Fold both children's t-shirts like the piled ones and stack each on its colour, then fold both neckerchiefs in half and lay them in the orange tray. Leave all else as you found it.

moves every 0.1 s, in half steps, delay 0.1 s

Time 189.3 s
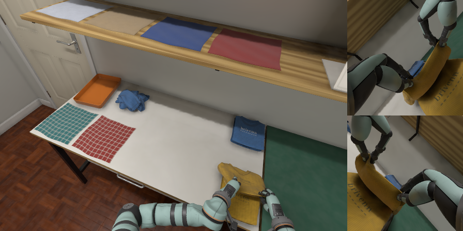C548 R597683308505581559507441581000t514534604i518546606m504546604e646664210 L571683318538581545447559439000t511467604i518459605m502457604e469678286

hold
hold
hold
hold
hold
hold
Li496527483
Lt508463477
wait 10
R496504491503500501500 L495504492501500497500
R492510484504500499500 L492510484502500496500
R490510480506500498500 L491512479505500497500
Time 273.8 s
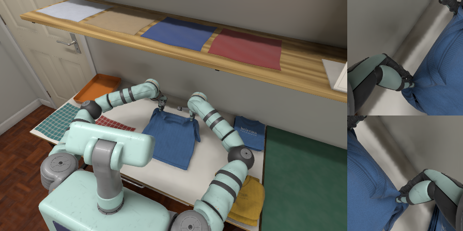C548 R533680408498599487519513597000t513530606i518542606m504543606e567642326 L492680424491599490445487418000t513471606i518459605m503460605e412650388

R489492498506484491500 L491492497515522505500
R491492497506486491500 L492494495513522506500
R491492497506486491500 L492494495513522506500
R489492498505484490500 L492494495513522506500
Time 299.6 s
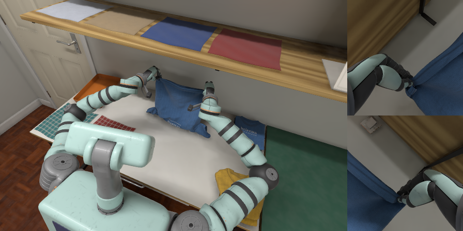C548 R547634416514566574512425565000t510532604i518541605m503542606e581642311 L489634440542566562463575446000t512467604i518458605m504461605e396654386

R507486514 L505486516507500496500
L501494502503500498500
hold
Lm501514491
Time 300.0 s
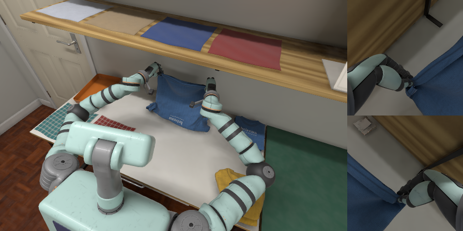C548 R548632419514562577511421561000t510532604i518541605m503543606e581643312 L490632443544562565465579449000t512467604i518458605m504461605e397655386

hold
hold
L501498497
hold
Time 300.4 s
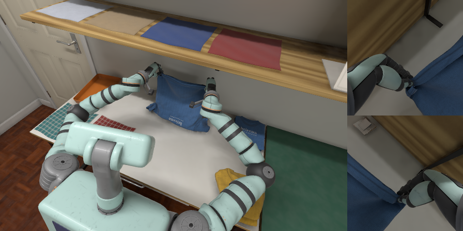C548 R548632419514562577511421561000t510532604i518541605m503543606e581643312 L490632443544562565465579449000t512467604i518458605m504461605e397655386

hold
hold
hold
hold
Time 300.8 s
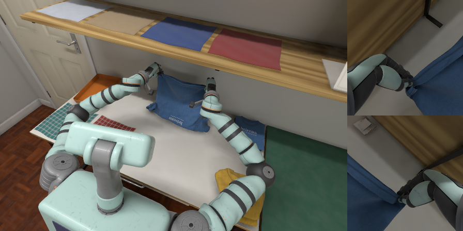C548 R548632419514562577511421561000t510532604i518541605m503543606e581643312 L490632443544562565465579449000t512467604i518458605m504461605e397655386

hold
hold
hold
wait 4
R499480496509500499500 L499480498508500495500
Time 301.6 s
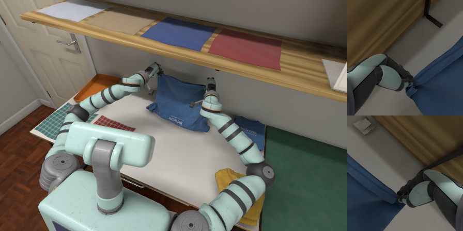C548 R548632419514562577511421561000t510532604i518541605m503543606e581643312 L490632443544562565465579449000t512467604i518458605m504461605e397655386

R499464496519500497500 L499464498514500488500
R499460498521500496500 L499460496516500487500
R499462498521500496500 L499462496518500488500t507460475
R499462498521500496500 L499462498518500488500
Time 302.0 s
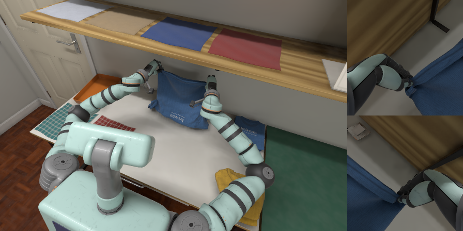C548 R548626419515553583510415552000t510532604i518541605m503543606e581645312 L490626443548553570470585456000t512467604i518458605m504461605e398656386

R499464498519500497500 L499464498517500489500
R501476497512500497500 L499476498510500493500
hold
L499496496502500499500
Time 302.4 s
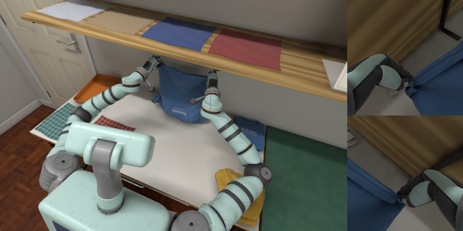C548 R549619420517541590507409541000t510532604i518541605m503543606e580647313 L490619444551542575477591466000t512467605i518458606m504461605e399658386

R498496497
hold
hold
hold
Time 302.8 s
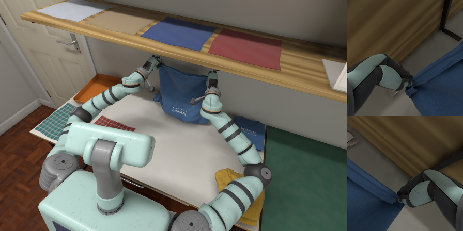C548 R548619419517541590507409540000t510532604i518541605m503543606e580647313 L491619444551541575477591466000t512467605i518458606m504461605e399659386

hold
hold
hold
hold
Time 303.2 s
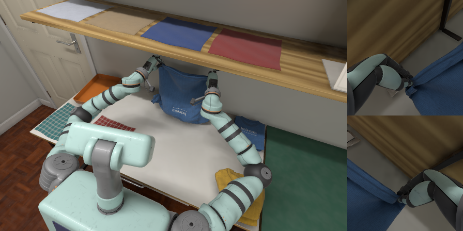C548 R548619419517541590507409540000t510532604i518541605m503543606e580647313 L491619444551541575477591466000t512467605i518458606m504461605e400659386

hold
hold
hold
hold
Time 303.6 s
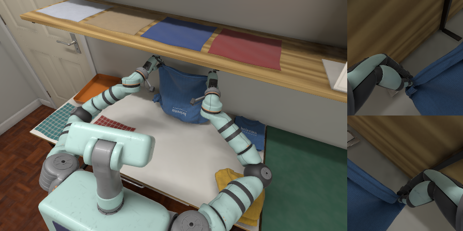C548 R548619419517541590507409540000t510532604i518541605m503543606e580647313 L491619444551541575477591466000t512467605i518458606m504461605e400659386

hold
hold
hold
hold
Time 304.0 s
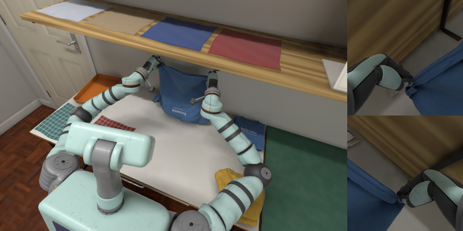C548 R548619419517541590507409540000t510532604i518541605m503543606e580647313 L491619444551541575477591466000t512467605i518458606m504461605e400659386

hold
hold
hold
hold
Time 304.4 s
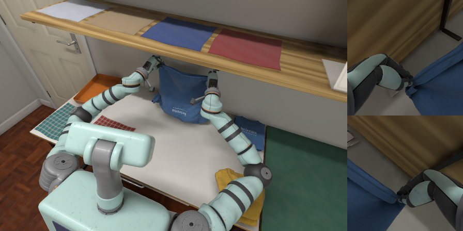C548 R548619419517541590507409540000t510532604i518541605m503543606e580647313 L491619444551541575477591466000t512467605i518458606m504461605e400659386

hold
hold
hold
hold
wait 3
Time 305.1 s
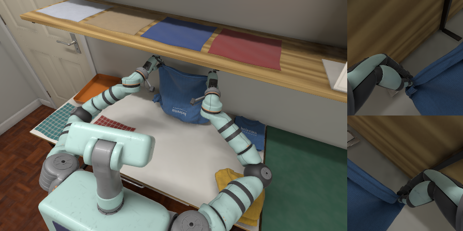C548 R548619419517541590507409540000t510532604i518541605m503543606e580647313 L491619444551541575477591466000t512467605i518458606m504461605e400659386

hold
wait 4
R501490502504500499500 L501490502505500497500
R503484505511500498500 L502484506508500495500
R504484507513500498500e494506509 L503482508510500493500
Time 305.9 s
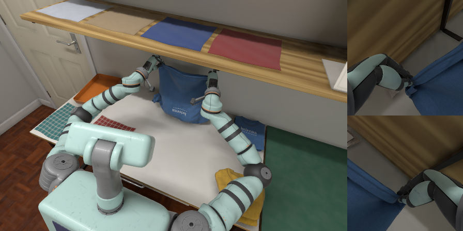C548 R549618420517540590507408539000t510532604i518541605m503543606e580647313 L491618444552539576478592468000t512467605i518458606m504461605e400659386

R504484509511500498500 L504482509510500493500e513500501
R509488521506500498500 L509488521
R512492530504500499500 L512494530
R514498536 L514498536502500499500
